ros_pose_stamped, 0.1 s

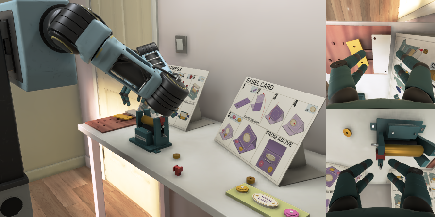R 456 -60 149, 29 3 -96, -6 100 2, 33, tips 19 -24 131, 19 24 131, -19 24 131, -19 -25 131. L 569 345 83, -1 0 -100, 100 0 -1, 64, tips 19 40 131, 19 -40 131, -19 -40 131, -19 40 131. Base. Camera -228 -994 479, 57 78 -27, 80 -60 -3
right_pose: {position: {x: 0.4560, y: -0.0601, z: 0.1490}, orientation: {x: -0.026, y: 0.988, z: 0.013, w: 0.149}}
right_gripper: {position: 0.0326}
right_thumb: {thumb_x: 0.0186, thumb_y: -0.0245, thumb_z: 0.1312}
right_index: {index_x: 0.0186, index_y: 0.0243, index_z: 0.1310}
right_middle: {middle_x: -0.0186, middle_y: 0.0241, middle_z: 0.1310}
right_ring: {ring_x: -0.0186, ring_y: -0.0249, ring_z: 0.1310}
left_pose: {position: {x: 0.5686, y: 0.3454, z: 0.0828}, orientation: {x: -0.707, y: -0.707, z: 0.002, w: 0.002}}
left_gripper: {position: 0.0640}
left_thumb: {thumb_x: 0.0187, thumb_y: 0.0403, thumb_z: 0.1308}
left_index: {index_x: 0.0186, index_y: -0.0399, index_z: 0.1308}
left_middle: {middle_x: -0.0186, middle_y: -0.0400, middle_z: 0.1308}
left_ring: {ring_x: -0.0186, ring_y: 0.0404, ring_z: 0.1306}
base: {forward: 0.0000, left: 0.0000, turn_left: 0.000}

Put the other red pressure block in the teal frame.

right_pose: {position: {x: 0.4492, y: -0.0716, z: 0.1690}, orientation: {x: -0.180, y: 0.976, z: -0.009, w: 0.120}}
right_gripper: {position: 0.0338}
right_thumb: {thumb_x: 0.0186, thumb_y: -0.0249, thumb_z: 0.1312}
right_index: {index_x: 0.0186, index_y: 0.0250, index_z: 0.1309}
right_middle: {middle_x: -0.0186, middle_y: 0.0247, middle_z: 0.1309}
right_ring: {ring_x: -0.0186, ring_y: -0.0256, ring_z: 0.1309}
left_pose: {position: {x: 0.5687, y: 0.3455, z: 0.0827}, orientation: {x: -0.707, y: -0.707, z: 0.002, w: 0.002}}
left_gripper: {position: 0.0642}
left_thumb: {thumb_x: 0.0187, thumb_y: 0.0404, thumb_z: 0.1309}
left_index: {index_x: 0.0186, index_y: -0.0402, index_z: 0.1308}
left_middle: {middle_x: -0.0186, middle_y: -0.0403, middle_z: 0.1308}
left_ring: {ring_x: -0.0186, ring_y: 0.0407, ring_z: 0.1306}
